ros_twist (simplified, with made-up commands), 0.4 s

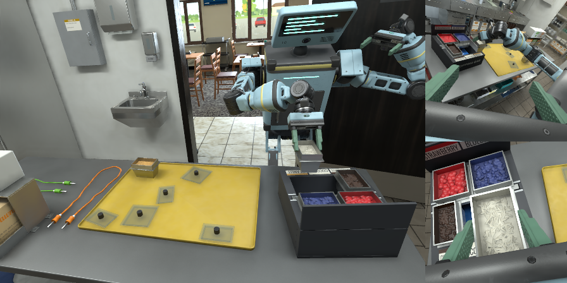R 671 -76 233, 66 1 -75, 3 -100 1, 65. L 235 286 481, 61 -73 -30, -72 -67 19, 110. Base. Camera 1447 -290 653, -89 -13 -44, -11 99 -7

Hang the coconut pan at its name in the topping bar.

right_twist: {linear: {x: 0.110, y: 0.134, z: -0.068}, angular: {x: 0.01, y: 0.00, z: 0.07}}
right_gripper: {position: 0.056}
left_twist: {linear: {x: 0.000, y: 0.000, z: 0.000}, angular: {x: 0.00, y: 0.00, z: 0.00}}
left_gripper: {position: 0.110}
cmd_vel: {linear: {x: 0.000, y: 0.000}, angular: {z: 0.000}}
